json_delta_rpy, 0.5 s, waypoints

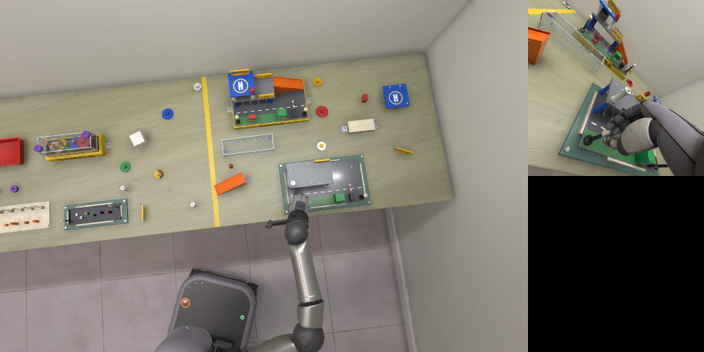R 622 -240 86, 2 0 -100, 100 -3 2, 3, tips 12 31 104, 20 48 105, 5 47 105, -9 33 56. Base. Camera 497 -161 1319, 16 4 -99, 24 -97 0

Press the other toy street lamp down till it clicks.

{"arm": {"position": {"x": -0.3, "y": -0.5, "z": -1.9}, "rotation": {"roll": -0.2, "pitch": 0.8, "yaw": 0.0}, "grip": 0.31, "thumb": {"thumb_x": 1.7, "thumb_y": -12.8, "thumb_z": 0.4}, "index": {"index_x": 1.5, "index_y": 10.3, "index_z": -0.7}, "middle": {"middle_x": -1.0, "middle_y": 11.2, "middle_z": -0.9}, "ring": {"ring_x": 0.0, "ring_y": 0.0, "ring_z": 0.3}}, "base": {"forward": 0.1, "left": 0.3, "turn_left": 0.0}}
